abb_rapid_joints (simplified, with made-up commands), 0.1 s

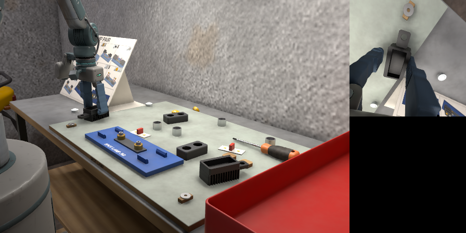R joints -36 36 106 0 37 25, 464 316 45, 1 1 -100, -19 98 1, 56. Torso joints 133. Base. Camera -63 -675 362, 65 70 -30, 73 -68 0
MoveAbsJ [-36.0,35.7,106.2,0.1,37.3,24.9], v10, fine, tool0;
g_MoveTo 56.3;
Set_torso [132.9];
Set_base [0.0,0.0,0.0];

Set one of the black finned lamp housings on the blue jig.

MoveAbsJ [-36.0,35.6,106.3,0.1,37.4,24.9], v10, fine, tool0;
g_MoveTo 36.3;
Set_base [0.1,0.2,0.0];
